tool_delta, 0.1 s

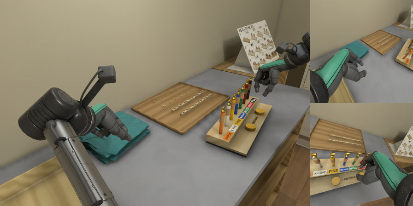R 376 346 676, -21 98 -7, -30 1 95, 11, tips 15 28 125, 15 65 126, 6 44 74, -10 40 66, -22 39 60. L -94 296 397, 52 82 23, 38 1 -92, 8, tips 15 -31 124, 16 -63 125, 6 -44 74, -10 -40 66, -22 -39 60. Base. Camera 489, -3 48 88, 100 7 0

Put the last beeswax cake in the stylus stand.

R500528485504499482491t500505499i501496498m500500500r500499500l500499500 L500500500500500500499t500500500i500500500m500500499r500500500l501500500 B500500500
